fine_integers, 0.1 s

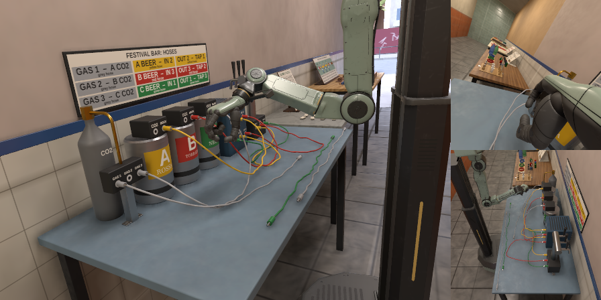R 465 163 1024, 10 34 -93, 62 71 33, 8, tips 22 37 129, 23 76 131, 8 52 90, -14 49 80. Base. Camera 130 1064 1309, 32 -90 -31, -95 -31 -9
46531,16278,102372,-10495,-28854,-5649,783,2218,3708,12862,2347,7599,13067,832,5203,8967,-1361,4868,7969,0,0,0

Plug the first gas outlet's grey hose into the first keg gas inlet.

42971,11125,101739,-11245,-27848,-4662,746,2212,3722,12860,2330,7538,13064,830,5207,8981,-1359,4867,7977,2,0,-4
